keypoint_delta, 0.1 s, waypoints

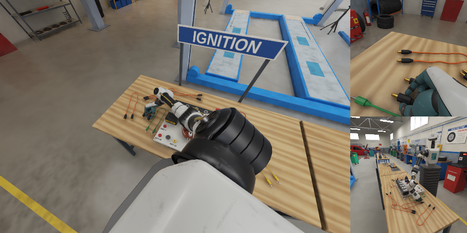R -195 722 497, -19 86 -48, -93 1 37, 8, tips 16 30 125, 15 63 126, 7 44 74, -10 41 66, -22 39 59. Base. Head -52 55. Camera 736, 0 82 57, 100 0 0

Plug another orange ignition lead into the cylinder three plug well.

R500501499494500505509500498t499505500i500495500m500500499r500500500l501500499 B501500500 E501500
